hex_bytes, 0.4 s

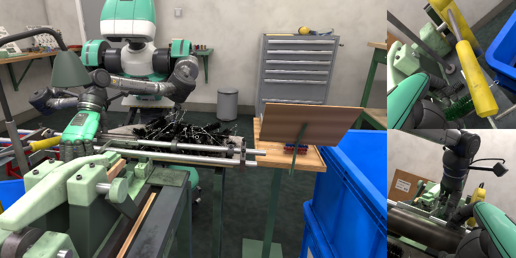R -290 327 713, 31 71 -64, -15 -63 -76, 42, tips 15 20 124, 24 73 125, 7 79 125, -10 41 61, -21 40 55. L -292 334 560, 0 100 0, 21 0 98, 28, tips 15 -26 125, 24 -68 125, 6 -68 125, -10 -40 66, -21 -39 59. Base. Camera 1092, 0 39 92, 100 1 0

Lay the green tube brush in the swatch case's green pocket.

800800800800800800B8A8008008008008008008008008008008008008008008007FC7FE7F37FA7F6800D108057927DE80181F7F48018207F07FD8017E38018017F0800800800
